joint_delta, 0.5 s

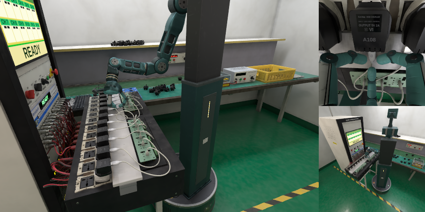R joints -70 15 89 37 -85 125, 149 404 140, -7 -5 -100, 64 -77 -1, 22, tips 0 -19 137, 17 10 136, -17 10 137. Torso joints 791. Base. Camera -684 745 540, 72 -56 -41, -62 -79 -2

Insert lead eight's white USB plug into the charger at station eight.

R499501481501515490501i500500500m500500500 B500500500
